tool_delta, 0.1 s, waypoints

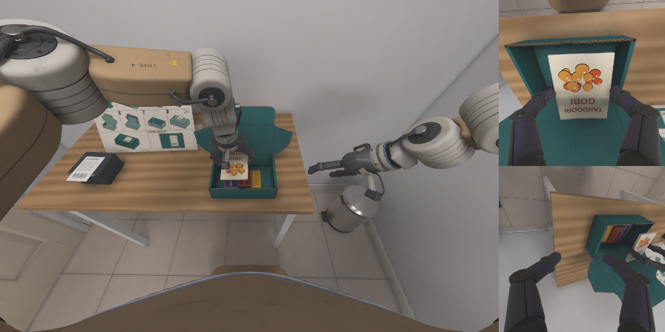R 215 393 283, -39 85 36, -92 -37 -12, 65, tips 0 -41 146, 0 41 146. L -49 432 354, 6 98 20, -100 6 2, 85, tips 0 52 146, 0 -50 146. Base. Head 0 52. Camera 1433, 0 79 62, 100 0 0

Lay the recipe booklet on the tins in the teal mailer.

R500500500500500500499t500499500i500500500 L498472543499500500486t500495500i500508501 B500500500 E500497
